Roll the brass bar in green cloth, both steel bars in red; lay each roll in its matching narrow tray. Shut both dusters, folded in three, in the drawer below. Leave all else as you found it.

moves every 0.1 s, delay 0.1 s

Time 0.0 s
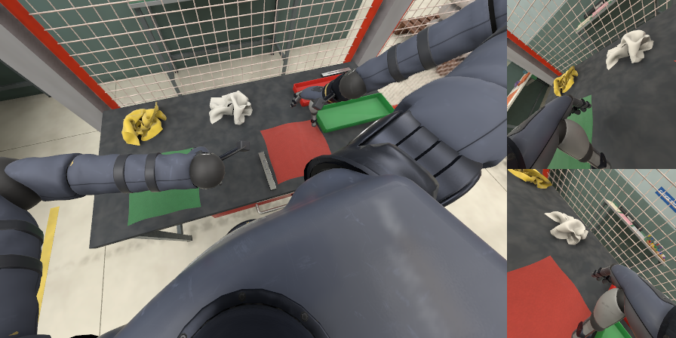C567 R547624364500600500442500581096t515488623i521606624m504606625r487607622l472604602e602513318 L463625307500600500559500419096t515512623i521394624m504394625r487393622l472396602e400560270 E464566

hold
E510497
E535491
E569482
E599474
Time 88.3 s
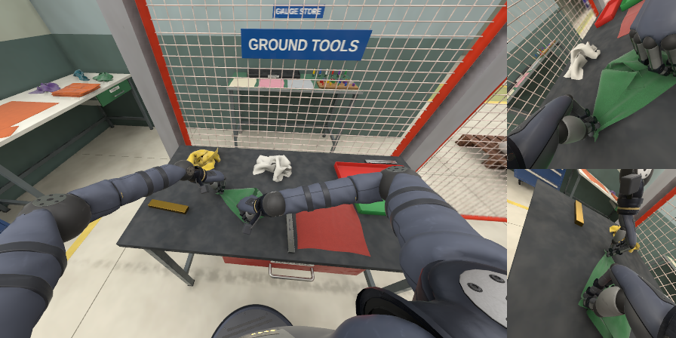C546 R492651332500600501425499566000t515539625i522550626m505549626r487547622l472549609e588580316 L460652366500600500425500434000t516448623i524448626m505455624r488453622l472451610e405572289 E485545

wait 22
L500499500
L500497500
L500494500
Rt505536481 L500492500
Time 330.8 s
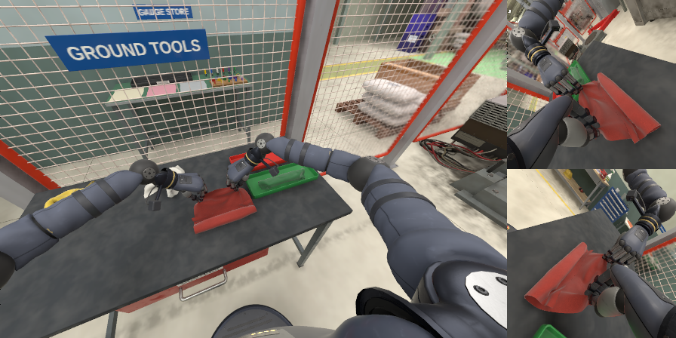C546 R483633356491599514411498454000t512551620i521555626m503557627r488548622l472550609e573578323 L446632342497599516404502471000t516460625i522448626m506451626r488453622l472451609e381578266 E485545

R509491479505501503500 L509491478505500501500e488494486
R509492477505501503500 L510492476505500501500
R510495475505500503500 L510495475506500502500
R510498476504500503500 L509499475505500502500
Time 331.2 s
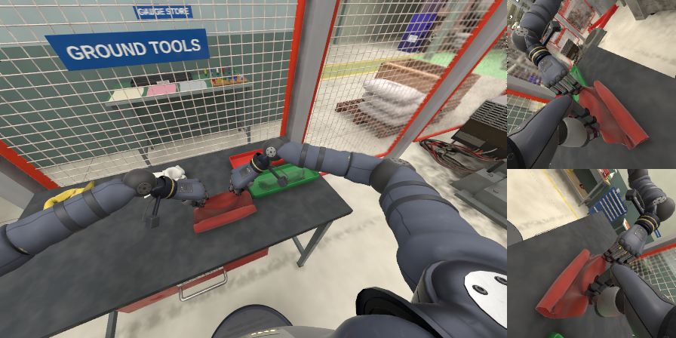C546 R487628347487597522411498455000t512551620i521555626m503557627r488548622l472550609e585576319 L450628332494597524404502471000t515460625i522448626m506451626r488453622l472451609e376575259 E485545

R509504477504500502500 L509503475505500502500
R509508477505500502500 L510508476505500501500
R509511478505499503500 L509512478505500501500
R508513480504499503500 L508513480505500501500
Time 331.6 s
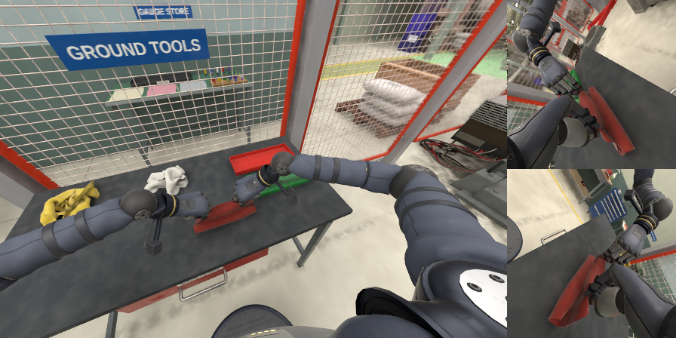C546 R492631336483594530411498454000t512551620i521555626m503557627r488548622l472550609e596577313 L455631321492594533404502471000t515460625i522448626m506451626r488453622l472451609e373578252 E485545

R507515483504500502500 L507515482505500502500
R506517486504500502500 L506517484505500502500
R504517488504500502500 L505518488504500501500
R503516491504500502500 L504517491503500501500
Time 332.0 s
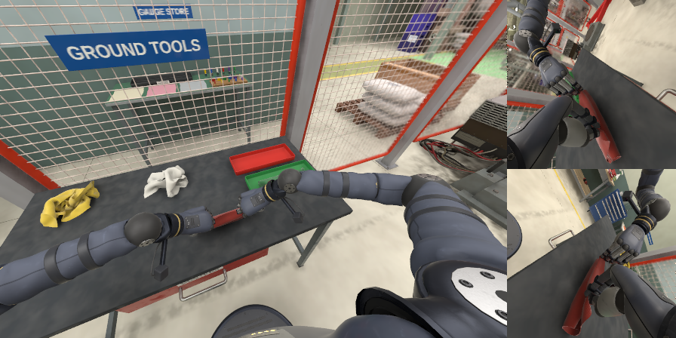C546 R494638329480591536411498454000t512551620i521555626m503557627r488548622l473550609e600580308 L457638314489591540404502471000t515460625i522448626m506451626r488453622l472451609e373584247 E485545

R503516494503500502500 L503516494503500501500
R502515496503500501500 L502516496503500501500
R501514498502500501500 L501514497503500501500
R500513499501500501500 L500512499
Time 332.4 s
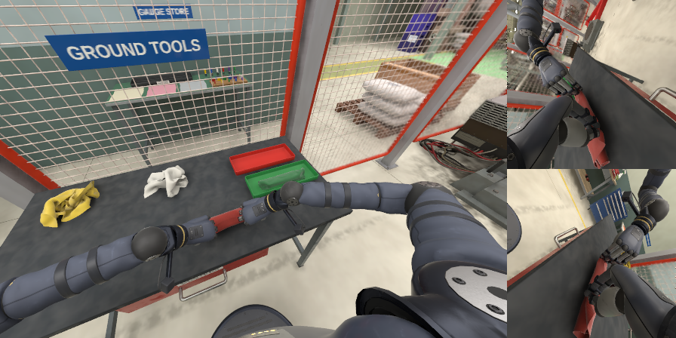C546 R495644328478589539411498454000t512551620i521555626m503557627r488548622l473550609e601583306 L458644313488589543404501471000t515460625i522448626m506451626r488453622l472451609e374588245 E485545

R500511500 L499512500
R500509501501500500500 L499511501501500500500
R500507501 L500508501
R500505501 L500505501
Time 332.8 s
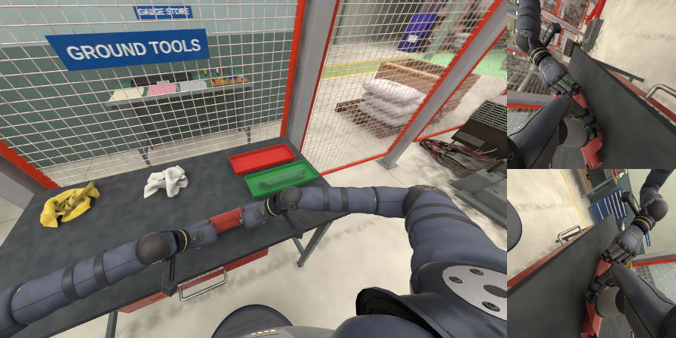C546 R495649328477589541411498454000t512551620i521555626m503557627r488548622l472550609e601585305 L458649313488588545404502471000t515460625i522448626m506451626r488453622l472451609e375591243 E485545

hold
R500501500
hold
hold
hold
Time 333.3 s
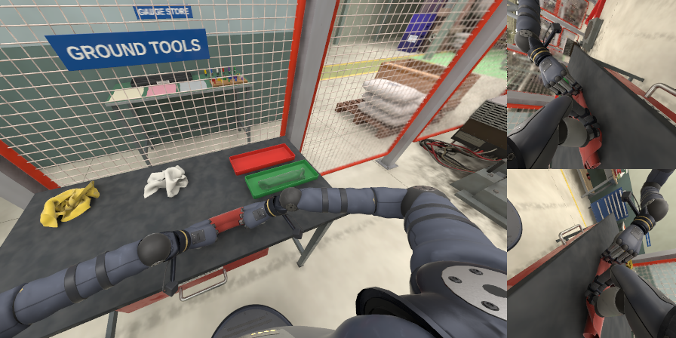C546 R495650328477588541411498454000t512551620i521555626m503557627r488548622l473550609e601586305 L458650313488588545404502471000t515460625i522448626m506451626r488453622l472451609e375591243 E485545

hold
R501501499t507519489i499480491 L500501498t504464481i497519491m499511494
R502502498t505507496i500490495m501495496r499507500l499506501 L499502496t502478490i498509496m498502497r499493500l499494501
R503502497t504486503i500506499m501506498r499517502l499515501 L499502495t500502497i499490500m498487500r500487501l499484501
R503501496t503474505i500512500m501511499r500519500l500518500 L500501495t500516499i499485500m498483499r499477502l499480501
R504500496t503470506i500513500m501512499r501512499 L500501496t500518500i500485500m499485500r500484500l500486500
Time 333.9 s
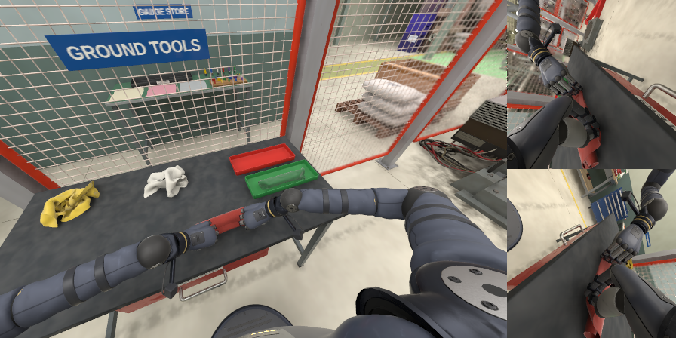C546 R496651327477588541411498454000t512548620i522557625m504560626r487559623l472559610e601586304 L458651312488588545404502471000t515459623i521444626m504445625r487444622l471441610e375592242 E485545

R504500497i500514500r501507498l501507499 L499500496i500485499m500488499r500490499l501495499
R503500498t500493501m500503500l500505500 L499500496t500506501i500489499m500495500l501496499
R503500498i499503500r500503500l500503500 L499500496t500501500
R503500498t500502499i500499500 L500500496i500501500
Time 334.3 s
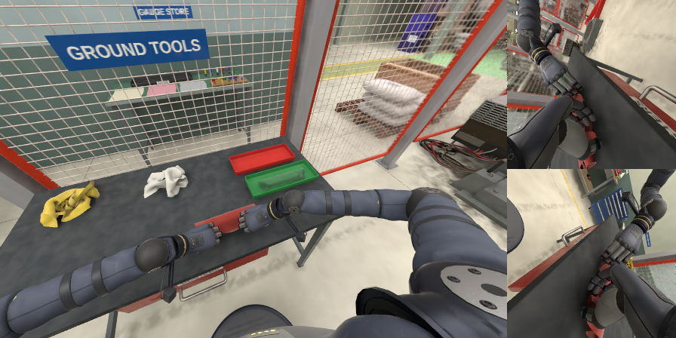C546 R497651326477588541411498454034t515522625i521571625m504570625r488568621l473570609e603585303 L458651310488588545404502471032t515476624i521429625m504431625r487431622l472432610e375592241 E485545

R504500497i500497501m500499500 L500500495i500504501
R504500497t500501500i500498500 L499500495
R504500497 L499500495
R504500497i500499500 L499500495i500502500
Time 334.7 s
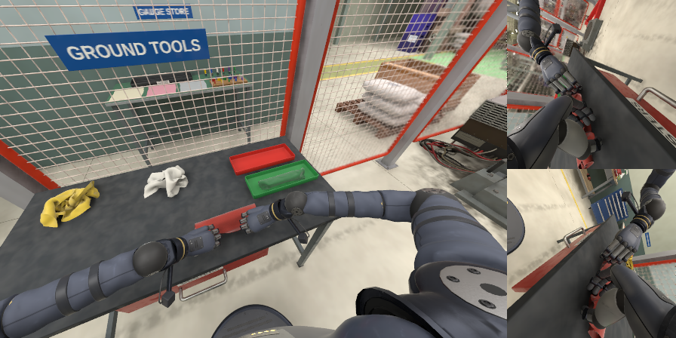C546 R499651325477588541411498454030t515524624i521570626m504569625r488570621l472572609e604585302 L457651308488588545404502471031t515476624i521430626m504431625r487430622l472428610e374592239 E485545

R504500497 L499500496
L499500497
hold
R500500500
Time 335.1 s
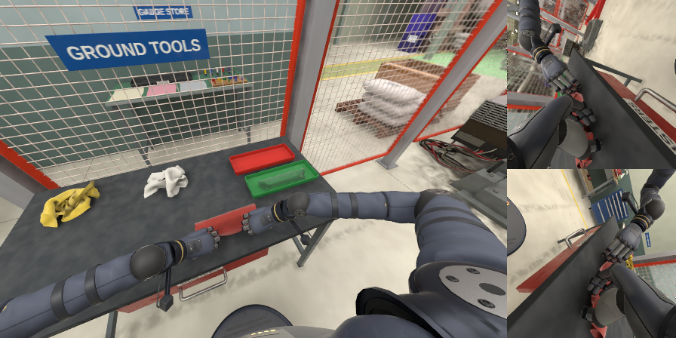C546 R500651324477588541411498454030t515524625i521569626m504569625r488570621l472572609e605584301 L457651306488588545404502471030t515476624i521431626m504431625r487430622l472428610e373591238 E485545

hold
R501499500500501500500 L500499500500499500500
R502491501498504499500 L498491500498497499500i500499500
R504483502495506498500e503490503 L496483499495494498500
R504479503494507498500 L495480498493492498500
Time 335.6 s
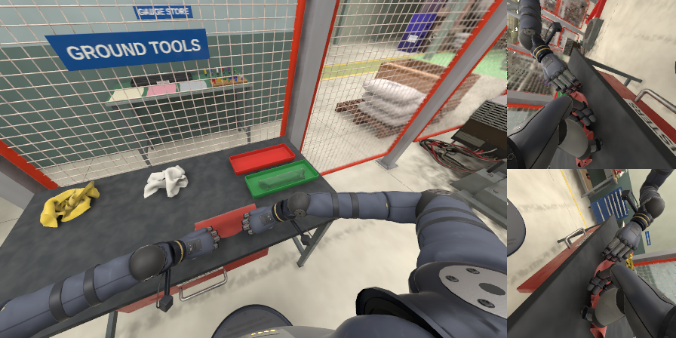C546 R501649324479589540410498457030t515524625i521569626m504569625r488570621l472572609e606584301 L457649306488589544405502469030t515476624i521431626m504431625r487430622l472428610e373591237 E485545

R504481502494507497500 L495481498494493498500
R503489501496505498500 L498488499496496499500
R501496500
hold
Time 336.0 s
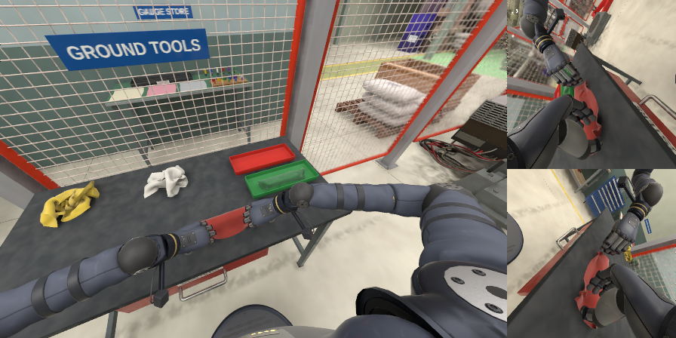C546 R503642325486593534406498466030t515524625i521569626m504569625r488570621l472572609e607580302 L455642305486593535409502459030t515476624i521430626m504431625r487430622l472428610e372588239 E485545

hold
hold
hold
R499498502499505500500t500493500i500507500m500507500r500507500l500507500 L498498502499495499500t500509500i500492500m500491500r500491500l501491500
R498496505497510500500t500487500i500513500m500513500r500512500l501511500 L497496505498490498500t500513500i500487500m500487500r500489500l501490500
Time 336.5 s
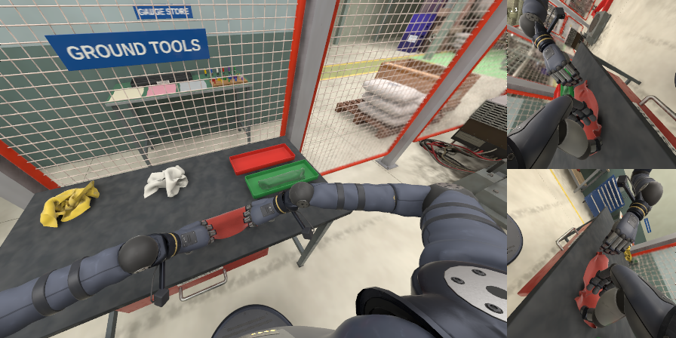C546 R503641325487593534405498469032t515523625i521570626m504570626r488571621l472573609e607580302 L455642305486593534410502457033t515477624i521429626m504429625r487429622l472427610e372588239 E485545

R498495507496513500500r500512500 L497495507497487497500r500489500l501490499e503503503
R498494508495515500500l500506500 L497494508497485497500r500493499l500494499e504503505
R498494509495516500500l499503500 L496493509497484497500
R497494509496516499500 L496494508496483497500
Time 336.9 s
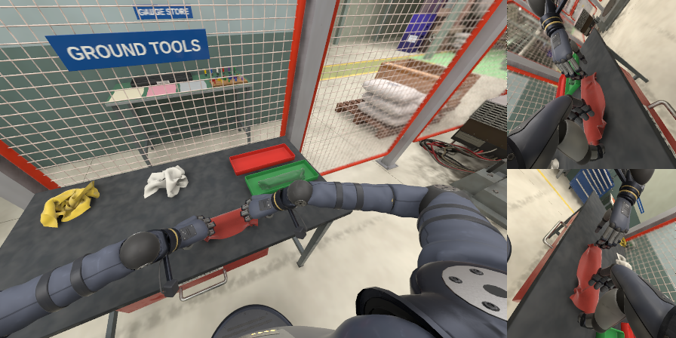C546 R502639329494595529401496491055t515512625i521582626m504582626r488583621l473584609e606582302 L453639309484595526422503438056t515488624i521418626m504418625r487417621l473416609e373590240 E485545

R497495508495516499500l500501500 L497496508496483497500
R497496508495516500500 L497496508496484497500
R497498508495517500500 L497497508496484497500
R497498507496517500500 L497498508497484497500
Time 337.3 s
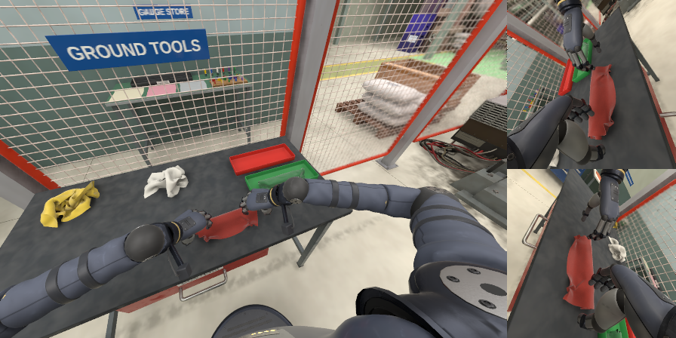C546 R501638332501597522401497516056t515511625i521582626m504582626r488583621l473585609e602585303 L452638312483597515440502420056t515489624i521418626m504418625r487417621l473416609e377594243 E485545

R497499507496516501500 L496499508498484497500
R497500507497516502500 L497500508499484496500
R497500507497516502500 L497500507500484496500
R497500507497516503500 L497500507500484496500
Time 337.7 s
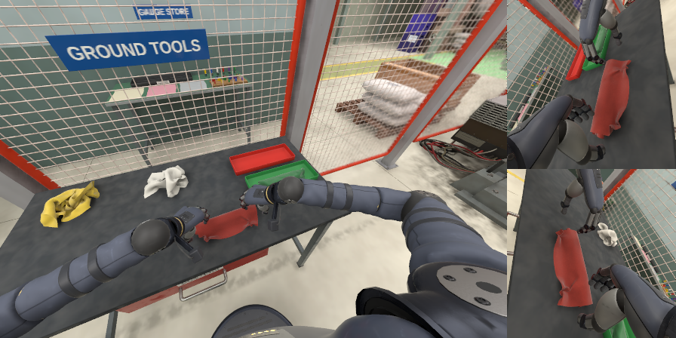C546 R500638335504599517407497538056t515511625i521582626m504582626r488583621l473585609e600588304 L450638315486599509460503409056t515489624i521418626m504418625r487417621l473416609e379597244 E485545

R497500507497517503500 L497500507500484496500
R497501506497517502500 L498501507499485497500
R497500506497516502500 L498501508499485497500
R497501506497516502500 L498501508499484496500
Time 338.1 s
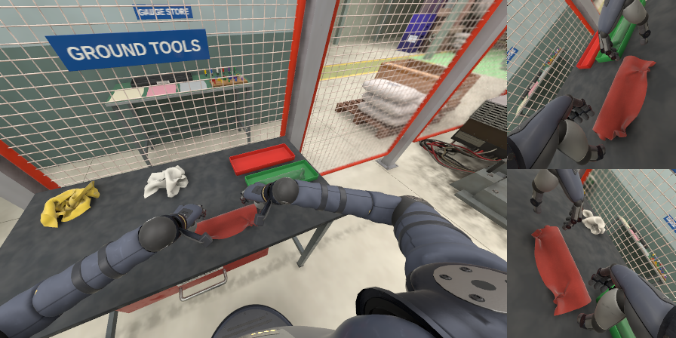C546 R499638338503599510422496563056t515511625i521582626m504582626r488583621l473585609e596594303 L449638318491599505486504401056t515489624i521418626m504418625r487417621l473416609e384602246 E485545

R497501506497517503500 L498501507500484496500e508507506
R497502506497517503500 L498502506500484496500
R496502506497516502500e488508502 L498502507499484496500
R496503505497515502500e487507502 L498502507499485496500
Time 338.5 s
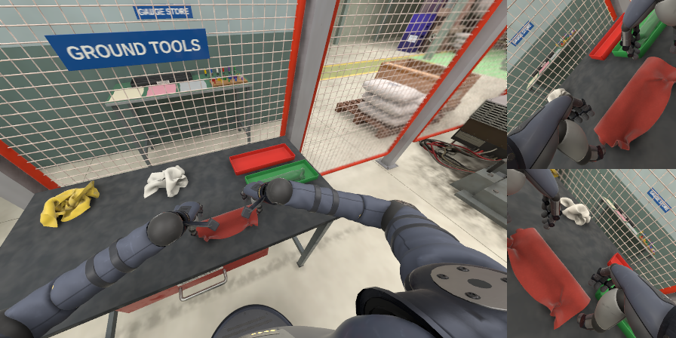C546 R497639340501600504441497581056t515511625i521582626m504582626r488583621l473585609e591599303 L449639321497600502511503401056t515489624i521418626m504418625r487417621l473416609e388606248 E485545

R497503505498513502500e489507501 L498503506500487497500
R498502503498510501500 L499503504500491498500
R499500501499505500500 L500501501500495499500
hold
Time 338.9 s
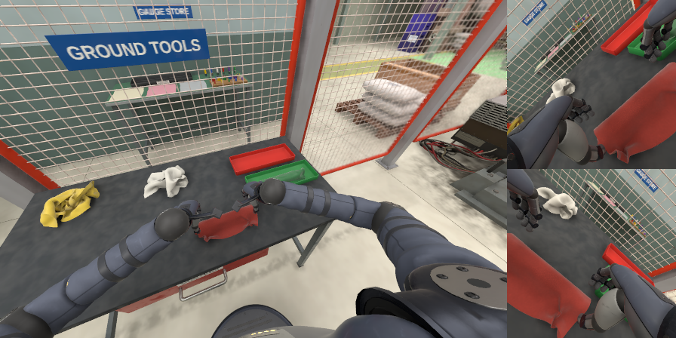C546 R496639342499600501454498589056t515511625i521582626m504582626r488583621l473585609e587601304 L448640323500600502525502403056t515489624i521418626m504418625r487417621l473416609e391608249 E485545

R500500500
hold
R500501500r500498500l500498500 L500501500t500498500r500502500l500501500
R500506499t500505500i500497500m500498500 L501506499t500494500i500502500m500501500
R500512498t500502500i500498500 L501511498t500498500m500502500
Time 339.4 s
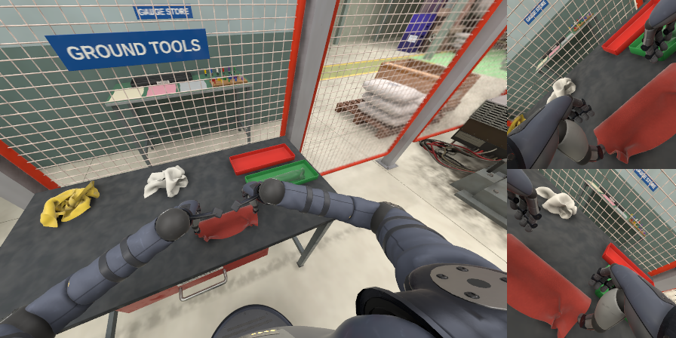C546 R496640342499600501454498589056t515511625i521582626m504582626r488583621l473584609e587601304 L448640323500600502526502404056t515489624i521418626m504418625r487417621l473416609e392608249 E485545

R500515498t500507499i500496499m500497499 L502515498t500495500i500503500
R500515499t500499500i500500499m500499500 L501516498500499500500t500502500i500501500
R501514500i500501500 L501514499
R500513500t500497500m500501500 L500512500
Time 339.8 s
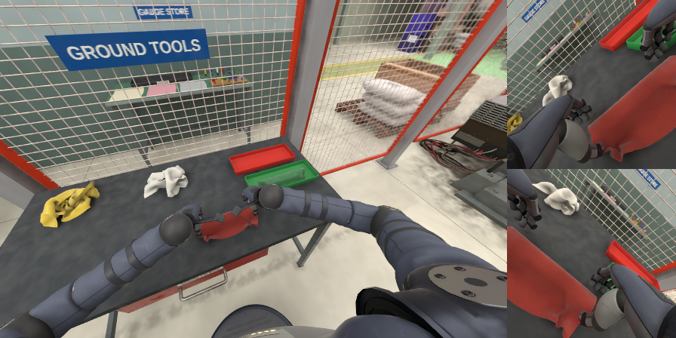C546 R496646341499600501454498589049t515515624i521579625m504580625r488581621l473583609e587604301 L449646322500600502527502404050t515485624i521420626m504420625r487419621l473417609e393610247 E485545

R500511499 L500511500t500501500
R500509500 L500509500
R500506500 L500506500
R500503500 L500504500
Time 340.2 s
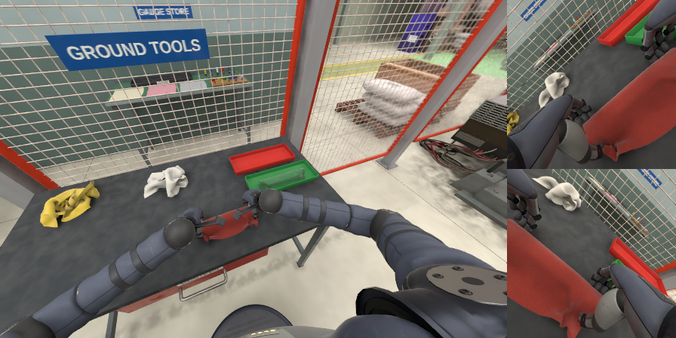C546 R496651341499600501454498589052t515513624i521581626m504580625r488581621l473583609e587605300 L449651322500600502527502404052t515487624i521420626m504420625r487419621l473417609e393611246 E485545

R500501500
hold
hold
Rt500504500i500496500m500496500r500496500l500496500 Lt500496500i500504500m500504500r500504500l500505500
Rt500505500i500495500m500495500r500495500 Lt500495500i500505500m500505500r500505500l500506500
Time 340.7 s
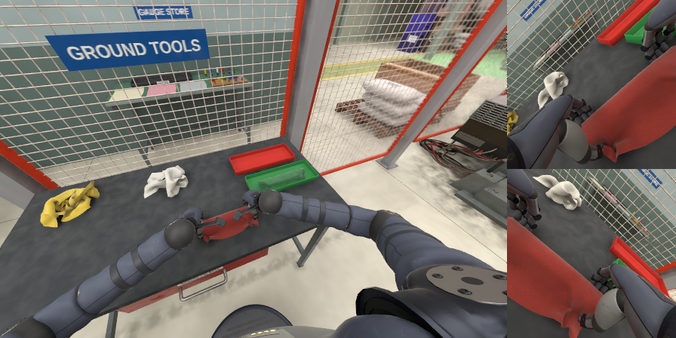C546 R496651341499600501454498589052t515513624i521580626m504580625r488581622l473583609e587605300 L449651322500600502527502404052t515487624i521420626m504420625r487419621l473417609e393612246 E485545

Rt500505500i500495500r500495500l500496500 Li500505500m500505500l500506500
Rt500504500i500495500m500495500r500495500l500496500 Lt500496500i500506500m500505500r500505500l500506500
Rt500504500i500495500m500495500r500495500l500496500 Lt500496500i500506500m500505500r500505500l500506500
Rt500504500i500495500r500495500l500496500 Li500506500m500505500l500506500
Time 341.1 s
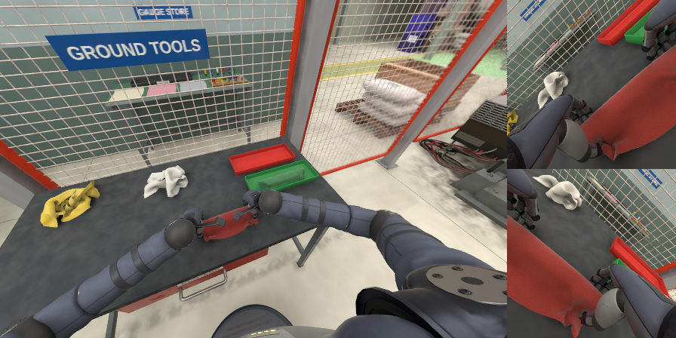C546 R496651341499600501454498589041t515518624i521574626m504574625r488575622l473577609e587605300 L449651322500600502527502404041t515482624i521427626m504426625r487425621l472425609e393612246 E485545

Rt500504500i500494500m500496500r500495500l500496500 Lt500496500i500506500m500505500r500504500l500506500
Rt500504500i500494500m500496500r500495500l500495500 Lt500496500i500506500m500505500r500504500l500505500
Rt500504500i500494500m500496500r500495500l500495500 Lt500496500i500506500m500505500r500504500l500505500
R500501500t500504500i500494500m500496500r500495500l500495500 Lt500496500i500507500m500505500r500504500l500505500
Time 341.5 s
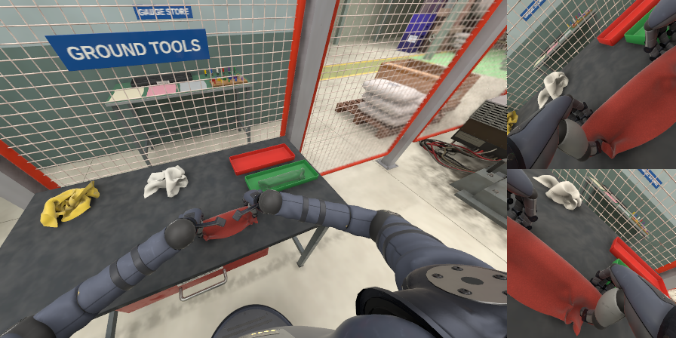C546 R496651341499600501454498589029t515523624i521566626m504568625r488568622l473571609e587605300 L449651322500600502527502404030t515478624i521434626m504433625r487431621l472433609e393612246 E485545

Rt500504500i500494500m500496500r500495500l500495500 Lt500495500i500507499m500505500r500504500l500505500
Rt500505500i500494500m500496500r500495500l500495500 Li500507499m500505500r500504500l500505500
Rt500505500i500494500m500496500r500495500l500495500 Lt500495500i500507499m500505500r500504500l500504500
Rt500505500i500493500m500496500r500495500l500495500 Lt500495500i500505500m500505500r500504500l500505500
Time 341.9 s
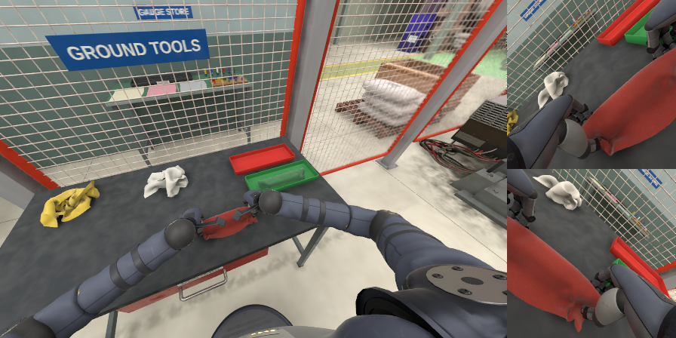C546 R496651341499600501454498589019t515528624i521560626m504564625r488561622l473565609e587605300 L449651322500600502527502404019t515474624i521441625m504439625r487435621l472439609e393612246 E485545

Rt500505500i500493499m500496500r500495500l500495500 Lt500495500i500505500m500505500r500504500l500505500
Rt500505500i500493499m500496500r500495500l500495500 Lt500495500i500505500m500505500r500504500l500505500
Rt500505500i500493499m500496500r500495500l500495500 Lt500495500i500506500m500505500r500504500l501505500
Rt500505500m500495500r500495500l500495500 Lt500495500i500507499m500505500r500504500l501505500
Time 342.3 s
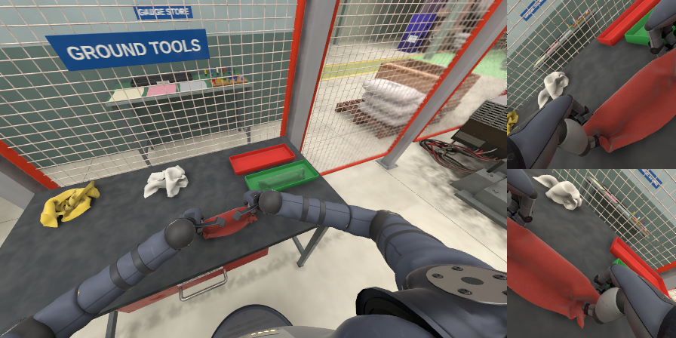C546 R496651341499600501454498589008t515533625i521553626m504559625r488555622l473559609e587605300 L449651322500600502527502404008t515469624i521445626m504445626r487440621l472445609e393612246 E485545

Rt500506500i500494499m500495500r500495500l500495500 Lt500495500i500508498m500506500r500504500l500505500
Rt500506500m500495500r500495500l500495500 Lt500494500m500506500r500505500l500505500
Rt500507499m500495500r500495500l500495500 Lt500494500m500506500r500505500
Rt500508499i499497499m500495500r500496500l500495500 Lt500497499i500503499m500502499r500506500
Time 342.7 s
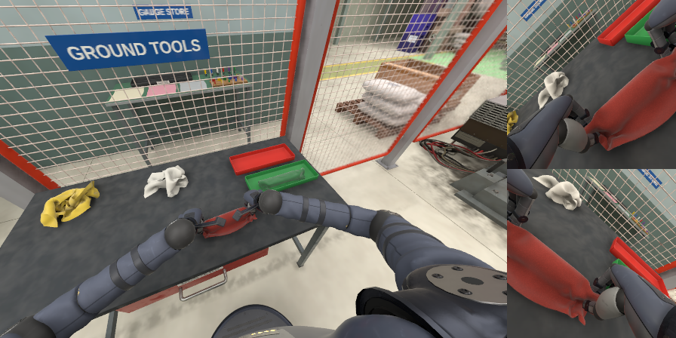C546 R496651341499600501454498589002t515536625i522552626m504553625r488549622l473553609e587605300 L449651323500600502527502404002t515466625i521449626m504450627r487446621l472450609e393612246 E485545

Rt500503499m500495500 Lt502483494i499510496m501506497r500507500
Rm500495500 Lt503470487i498518492m501509494
Rt501517494i499489496m500496498 Lt504462481i497522489m501512493
Rt503531488i498483493m500494496
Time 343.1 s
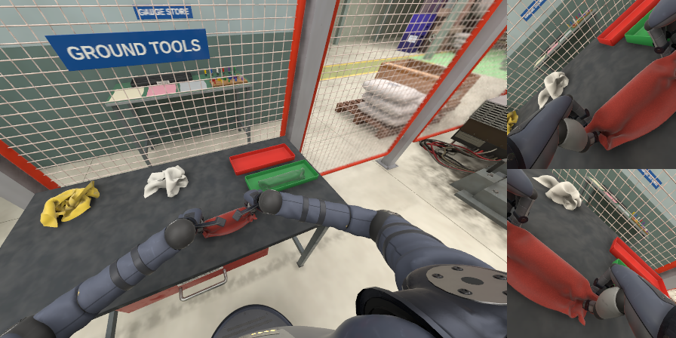C546 R496651341499600501454498589000t515535625i521552626m504549626r488547622l473549609e587605300 L449651323500600502527502404000t515465625i521449626m504451626r487452622l472451609e393612246 E485545

Rt505540480i498478489m501492494 Lt504463482
hold
Rt504538480i493479490
hold
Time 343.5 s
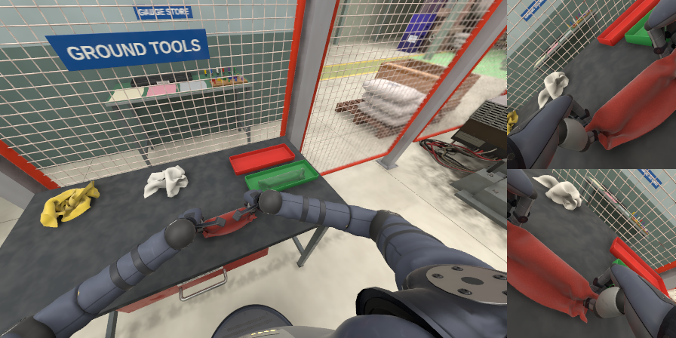C546 R496651341499600501454498589000t515539625i522552626m505550625r488547622l473549609e587605300 L449651323500600502527502404000t516464625i521449626m506450626r487453621l472451609e393612246 E485545

Ri496476489
Rt504537481
Rm499491495
hold
hold
